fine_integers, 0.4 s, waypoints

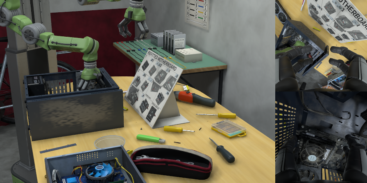R 464 -66 92, 0 0 -100, -20 -98 0, 126, tips 18 -74 147, 18 74 147, -18 74 146, -18 -74 146. L 645 40 384, -15 -2 -99, 98 13 -15, 42, tips 18 29 131, 18 -29 131, -18 -29 130, -18 29 131. Base. Camera 1822 -1274 759, -62 71 -34, 76 65 -2
46355,-6594,9203,31264,-3080,7,12610,1812,-7375,14699,1842,7391,14663,-1842,7415,14646,-1842,-7372,14647,64464,4005,38405,-19976,-22896,1692,4230,1790,2930,13092,1842,-2900,13055,-1842,-2902,13038,-1842,2896,13053,0,0,0

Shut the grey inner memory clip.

46673,-6006,8033,31279,-2518,70,12610,1807,-7376,14697,1842,7367,14652,-1842,7423,14615,-1842,-7376,14649,64483,4004,38351,-19970,-22898,1700,4258,1792,3000,13089,1842,-2825,13042,-1842,-2916,13036,-1842,2862,13065,-6,-2,0
